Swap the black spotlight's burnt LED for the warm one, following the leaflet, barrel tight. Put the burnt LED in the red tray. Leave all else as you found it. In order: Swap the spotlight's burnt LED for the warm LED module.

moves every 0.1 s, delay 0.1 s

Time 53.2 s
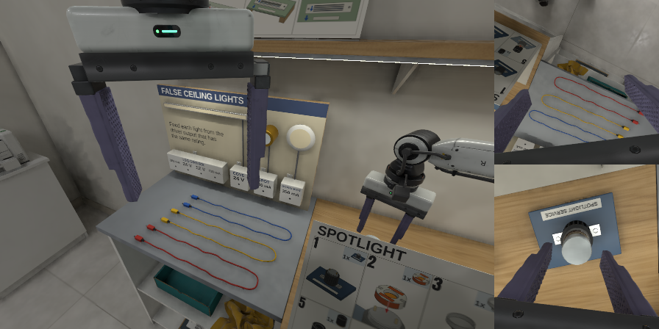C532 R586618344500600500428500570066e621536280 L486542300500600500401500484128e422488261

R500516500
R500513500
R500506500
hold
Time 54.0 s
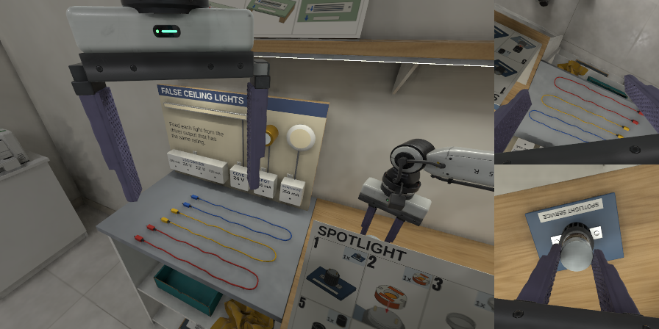C532 R586623344500600500428500570042e621538280 L486542300500600500401500484128e422488261

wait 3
R500495500
R500490500
R500488500
R500490500
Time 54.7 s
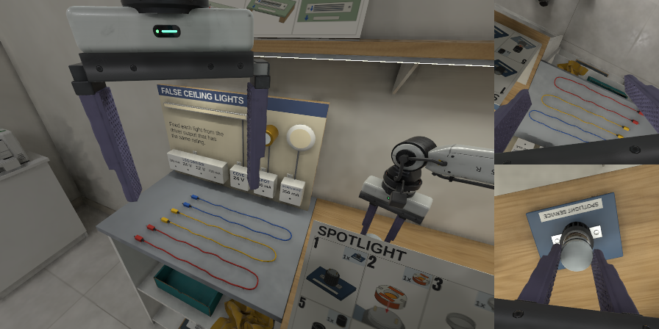C532 R586621344500600500428500570042e621537280 L486542300500600500401500484128e422488261

R500494500
hold
hold
hold
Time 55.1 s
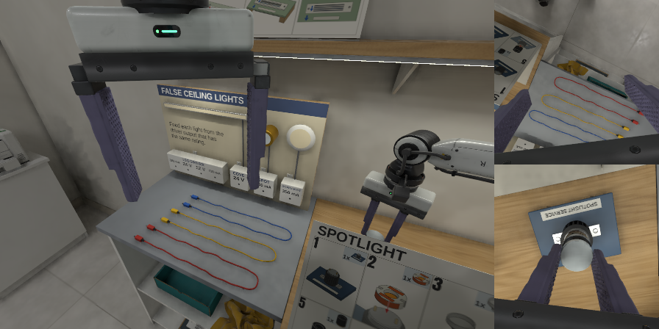C532 R586618344500600500428500570042e621536280 L486542300500600500401500484128e422488261

R513500496
R526500491
R537501487
R542505485
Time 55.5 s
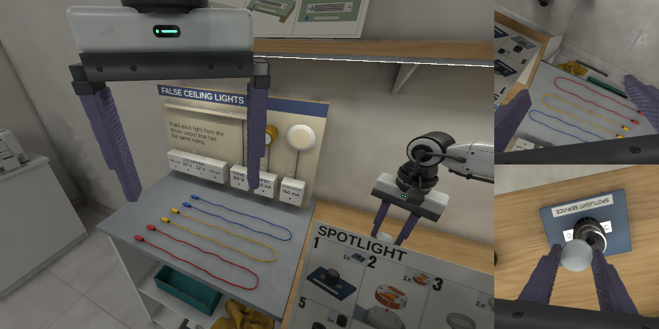C532 R593618342500600500428500570042e624537276 L486542300500600500401500484128e422488261

R540516486
R535527488
R531535490
R527538491
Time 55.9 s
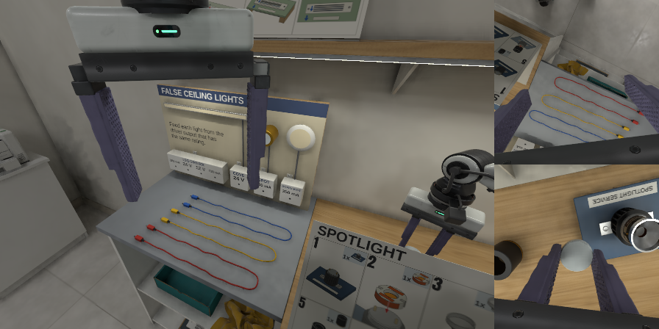C532 R610626336500600500428500570042e630541267 L486542300500600500401500484128e422488261

R523538492
R519536493e501505500
R511529496e499501504
R504521499e497502506
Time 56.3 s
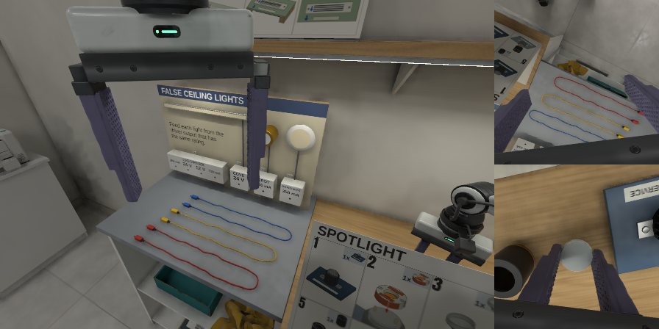C532 R619643333500600500428500570042e631544265 L486542300500600500401500484128e422488261

R500514500
R499509500
R500505500
hold
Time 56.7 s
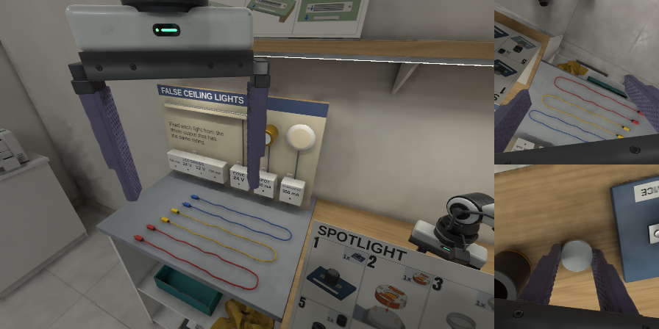C532 R619648333500600500428500570042e630545267 L486542300500600500401500484128e423488261

hold
hold
R501501500500500500524
hold
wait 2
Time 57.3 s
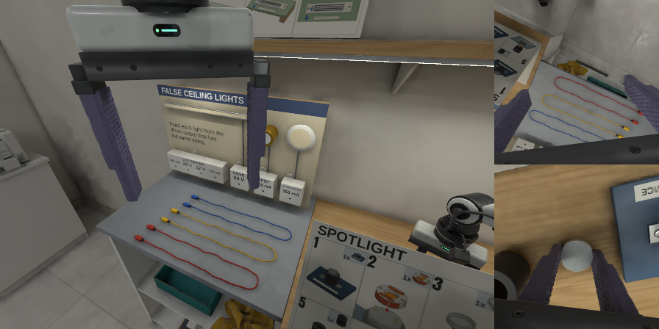C532 R620648333500600500428500570044e630545268 L486542300500600500401500484128e423488261

R500501500
hold
hold
hold
R497485501
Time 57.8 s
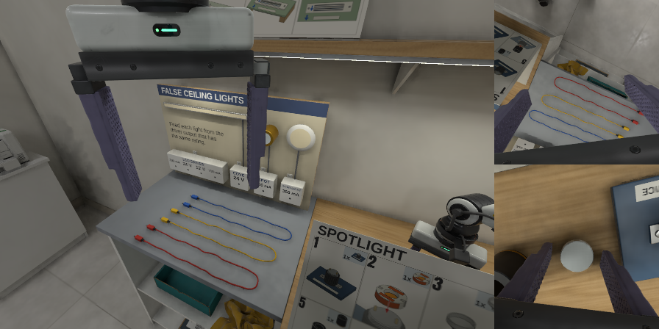C532 R620649333500600500428500570066e630545268 L486542300500600500401500484128e423488261

R492469503
R483459506
R475456508
R470456511
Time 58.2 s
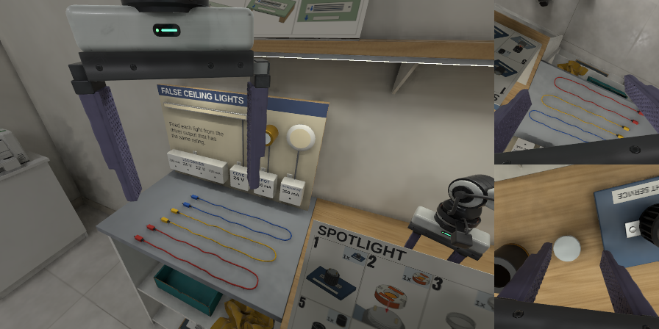C532 R614635335500600501428500570066e631543265 L486542300500600500401500484128e423488261

R466460512
R459473514
R453487516
R456496515e481491527
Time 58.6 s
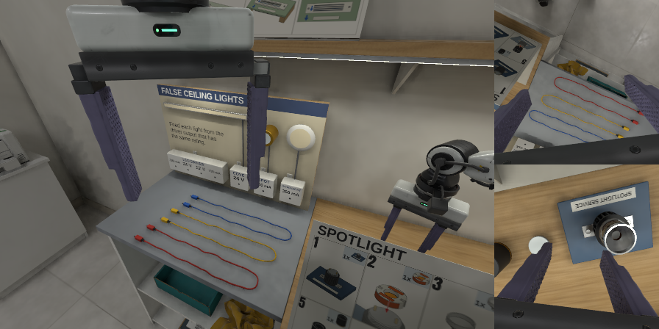C532 R598620340500600500428500570066e628539271 L486542300500600500401500484128e423488262

R466499512
R481500507
hold
R500500500
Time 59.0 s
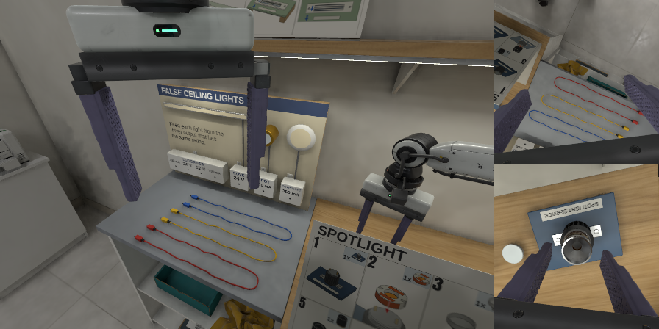C532 R586620344500600500428500570066e621536280 L486542300500600500401500484128e423488261

hold
R500501500500500500494
R500505500
R500510500
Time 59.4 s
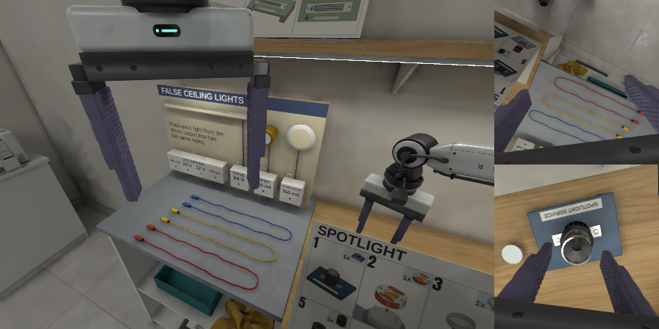C532 R586620344500600500428500570066e621536280 L486542300500600500401500484128e423488261

R500512500
R500512500
R500508500
R500504500
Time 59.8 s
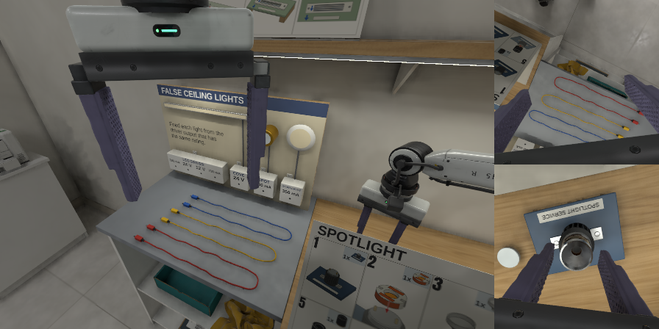C532 R586625344500600500428500570060e621538281 L486542300500600500401500484128e422488261

R500502500
hold
hold
R500500500500500500474
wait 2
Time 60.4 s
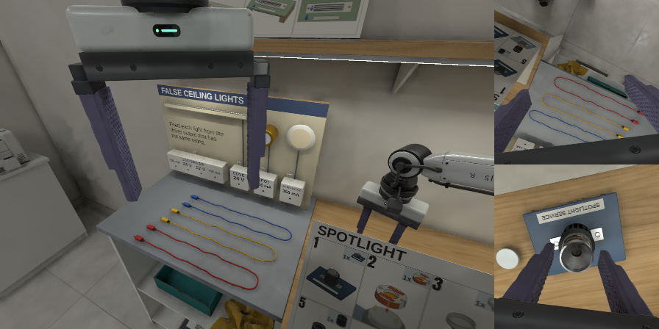C532 R586626344500600500428500570060e621538281 L486542300500600500401500484128e422488261

hold
hold
hold
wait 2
R500495500
